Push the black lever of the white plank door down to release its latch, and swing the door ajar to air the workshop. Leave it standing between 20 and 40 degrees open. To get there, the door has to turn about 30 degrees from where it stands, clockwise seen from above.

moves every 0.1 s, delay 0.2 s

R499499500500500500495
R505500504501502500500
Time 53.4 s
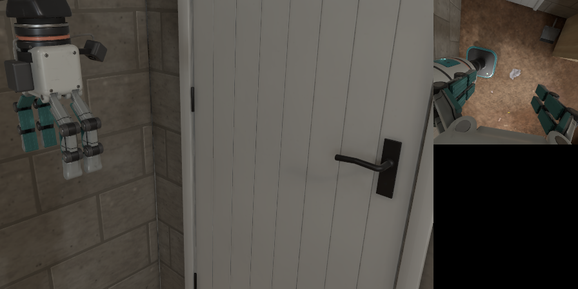C520 R446553382500600500571500429120e346436413

R515500511503505500486
R527501519505509500500
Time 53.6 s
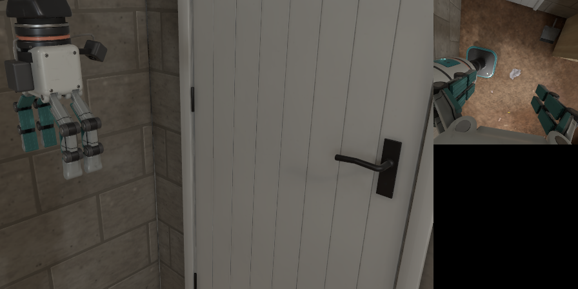C520 R446554383500600500570500429120e346436413

R537503526506512500488
R542503529507513500500
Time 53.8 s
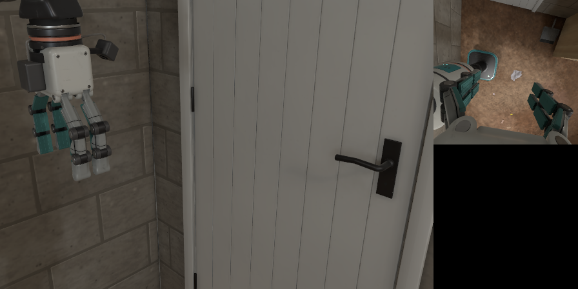C520 R451554386500600503567502425105e349436412

R543503530507514499490
R543503531508514499500
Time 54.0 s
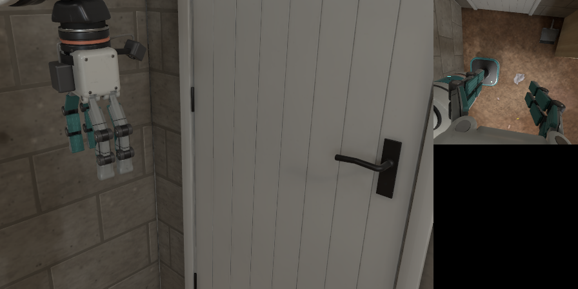C520 R460555392500600507559506419097e356436410

R543502532508514499490
R544502531508514499500
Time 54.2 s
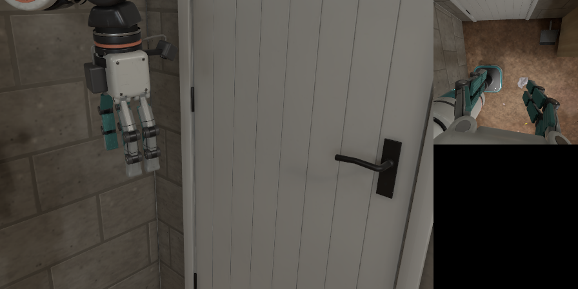C520 R470556399501599512550510414088e365437409

R544503531508514499491
R543503531508515499500
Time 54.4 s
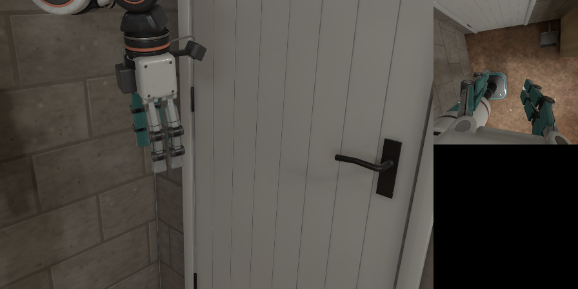C520 R480557406503598518540515410078e373438409

R543503531508515499490
R543503531508514499500
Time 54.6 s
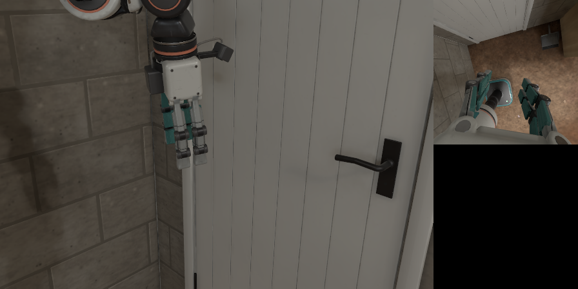C520 R490558413505597523530520407069e381440408

R543504531508514499497
R543504532508514499500
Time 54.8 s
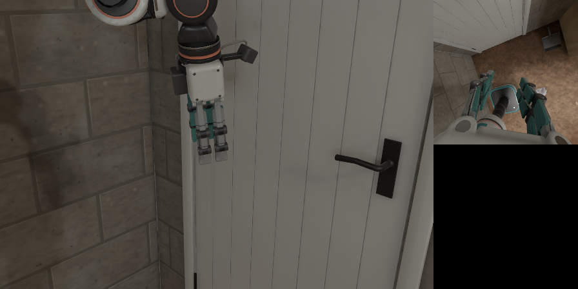C520 R499559420508596527520525405059e388443409

R543504531507515499500
R543504531507515499500
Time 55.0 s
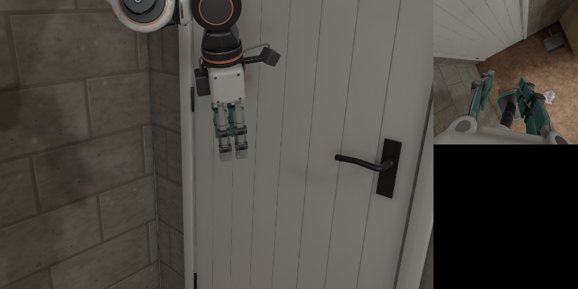C520 R509560427511594532510531405057e395446410

R543505531508514499500
R543506531508514499500
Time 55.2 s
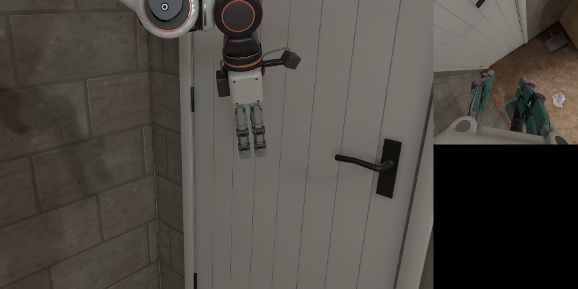C520 R519562434515593535499536407057e402449411

R543506531508515499500
R543507531508515498500
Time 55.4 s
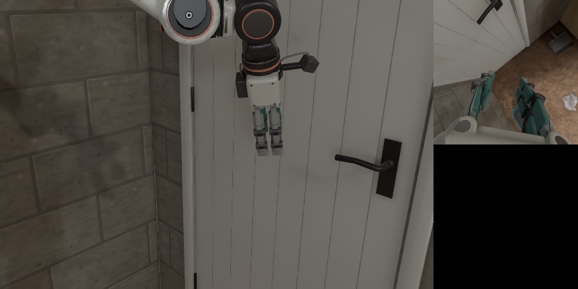C520 R529564441519590539489541409057e409453413

R543508530507514498500
R542509531507514499500
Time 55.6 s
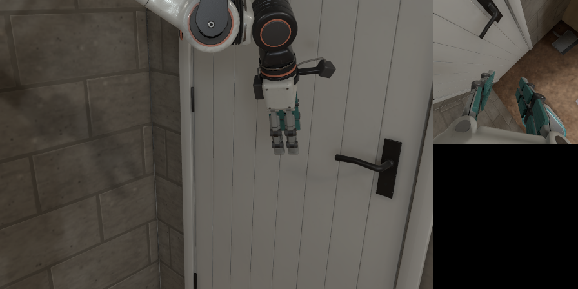C520 R539566448523588541479546414057e415458415

R542510531508515499500
R541512531508515499500
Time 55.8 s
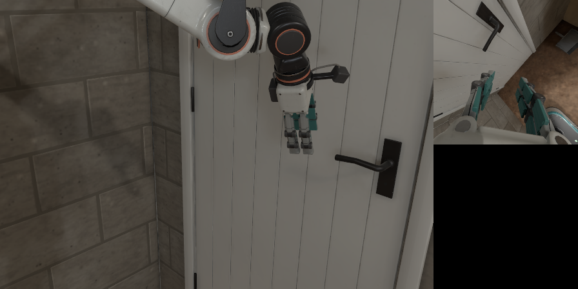C520 R549568454528586543471550419057e421463417

R541514530507515499500
R538516529507514498500
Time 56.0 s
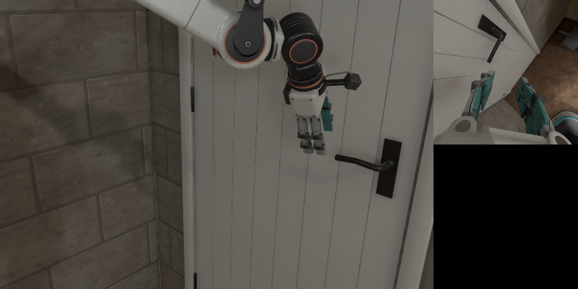C520 R558571461533583544462555426057e427469420

R533518526507513498500
R524517520506511499500
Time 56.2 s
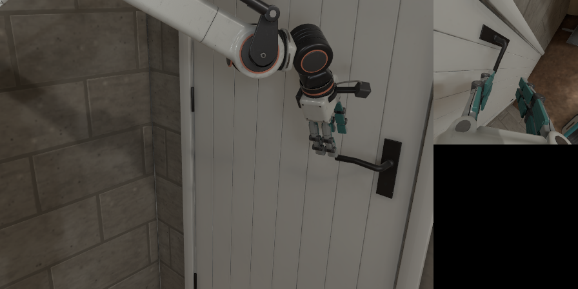C520 R567575468538581545454558433057e432476423

R516514514504508499500
R508508507502505499500
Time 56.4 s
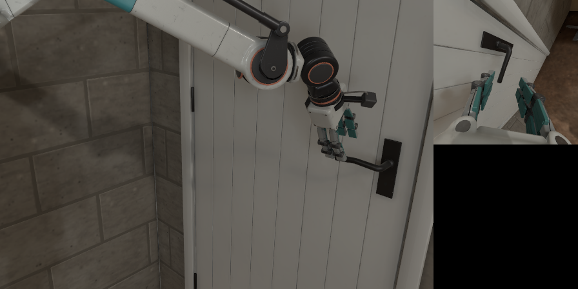C520 R574579474542579545448562441057e437483426

R502502503
hold
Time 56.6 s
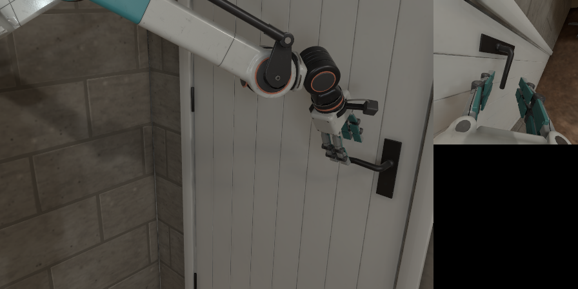C520 R577583476545578545445563445057e439488428

hold
hold
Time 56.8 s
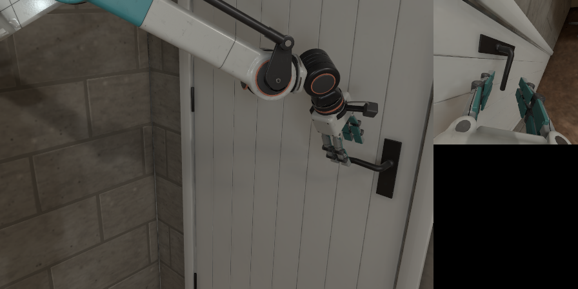C520 R578583477545577545445563446057e440489428

hold
R498497500
R497496500
hold
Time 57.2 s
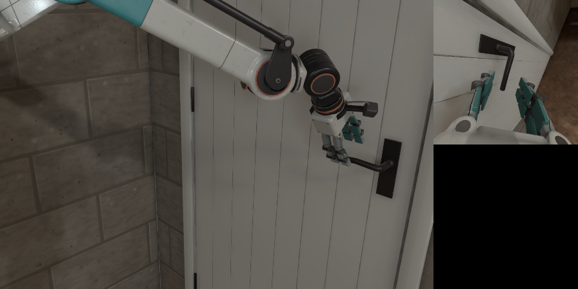C520 R578583477545577545445563446057e440489428

hold
hold
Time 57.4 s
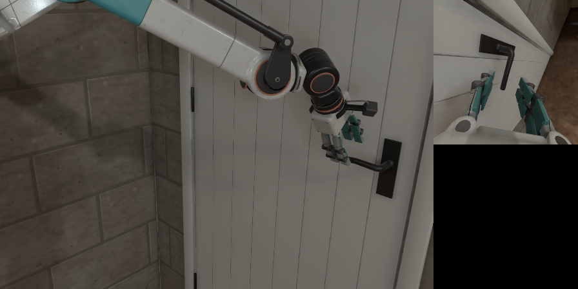C520 R577583477545577545445563446057e440488428

R506509505500500500484
R512520511
R515524514
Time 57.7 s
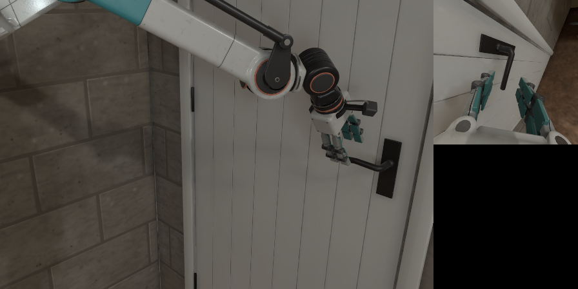C520 R577583477545577545445563446057e440488428

R513522513
R509515509501500499500
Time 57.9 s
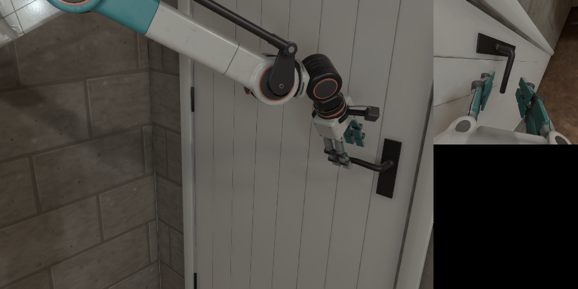C520 R580587479545577545445563446053e443494430

R505509506
R501503503
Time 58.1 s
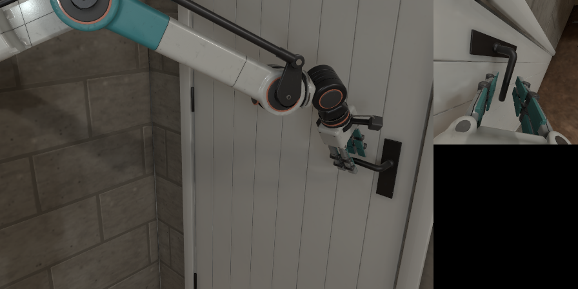C520 R584593482545577545445563445041e445501431

hold
hold
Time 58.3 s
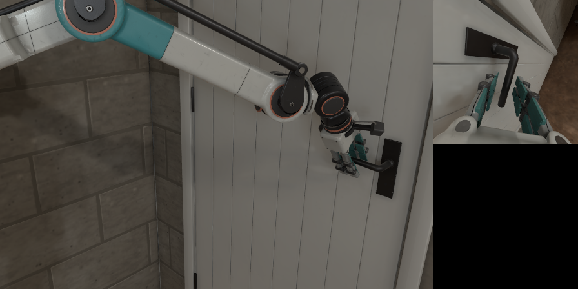C520 R586596484545577545445564446041e447504432

R498498500500500500460
R499499500
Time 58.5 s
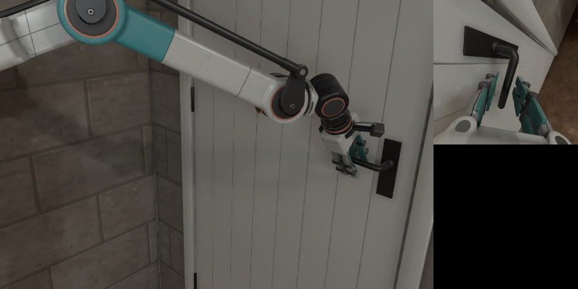C520 R586596484545577545445564446041e447505432

hold
hold
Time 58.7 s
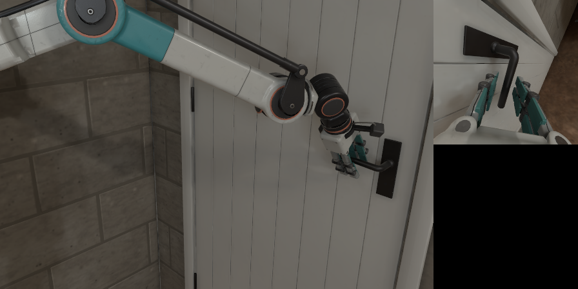C520 R586596484545577545445564446041e447505432

hold
hold
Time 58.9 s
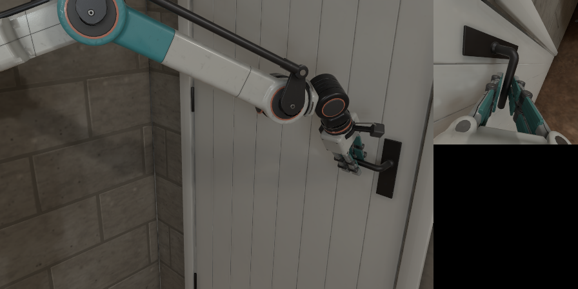C520 R586596484545577545445564446015e447505432

hold
hold
R499501500497500496500
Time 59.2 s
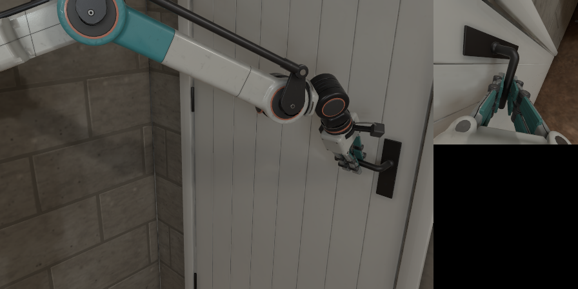C520 R586596484545577545446564446015e447505432

R499504499493500493500
R500507499489500489500
